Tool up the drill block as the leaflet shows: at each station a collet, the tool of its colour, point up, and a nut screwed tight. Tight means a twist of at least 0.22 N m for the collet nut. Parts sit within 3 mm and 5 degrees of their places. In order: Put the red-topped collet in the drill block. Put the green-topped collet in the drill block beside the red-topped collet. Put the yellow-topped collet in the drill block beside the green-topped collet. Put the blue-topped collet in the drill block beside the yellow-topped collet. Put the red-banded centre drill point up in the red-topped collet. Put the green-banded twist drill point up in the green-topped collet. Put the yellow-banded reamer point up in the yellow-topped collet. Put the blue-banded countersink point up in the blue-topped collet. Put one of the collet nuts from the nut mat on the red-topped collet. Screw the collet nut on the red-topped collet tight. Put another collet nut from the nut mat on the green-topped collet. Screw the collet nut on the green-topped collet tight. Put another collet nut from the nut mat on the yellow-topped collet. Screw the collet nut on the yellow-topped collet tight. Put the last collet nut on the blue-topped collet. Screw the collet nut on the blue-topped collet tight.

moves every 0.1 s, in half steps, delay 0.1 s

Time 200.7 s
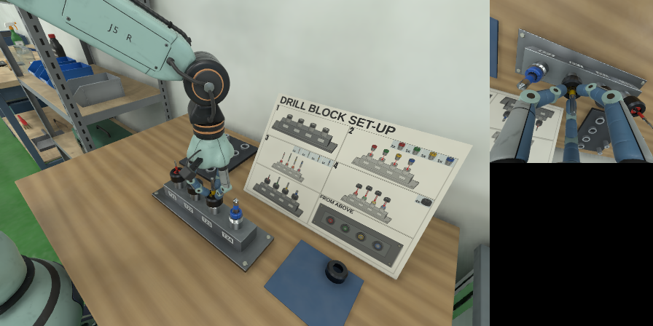C536 R483590348500600500433500574018t500483647i515509647m485509647e410486326

hold
R500508500
R500512500500508500500
R498512500500546500500
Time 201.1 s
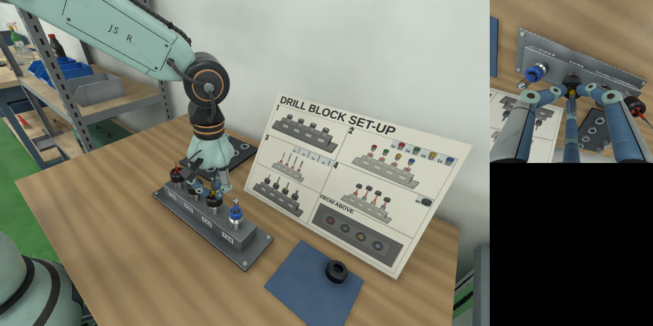C536 R483590348500600500435500576018t500483647i515508646m485508646e410486326

R500512498500588500500
R500512498498608502500
R500512498498612502500
R500512500498612502500
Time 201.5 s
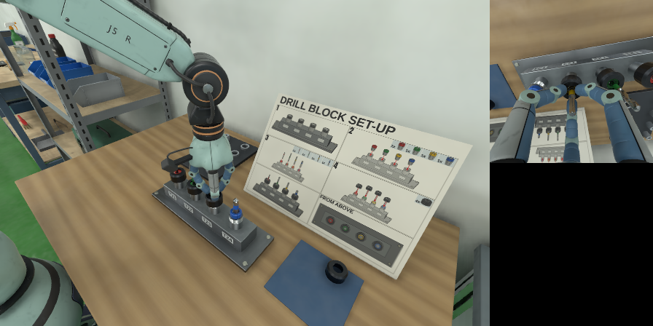C536 R483590348500600500500500600017t500483647i515507646m486509646e410486326

R500510500498612502500i500503501m498499501
R500510500498612502500
R498512500498614500500i501503502m497500502
R498510500500614500500
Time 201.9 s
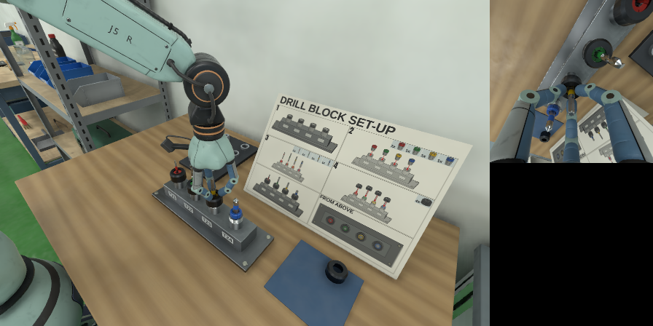C536 R483590348501600500574500567017t500482647i514508646m486508646e410486326

R500510500500612502500i502503502m497500502
R500512502500612502500
R500512502500610502500t500501499i503504502m497500502
R500512502500612502500i504504502
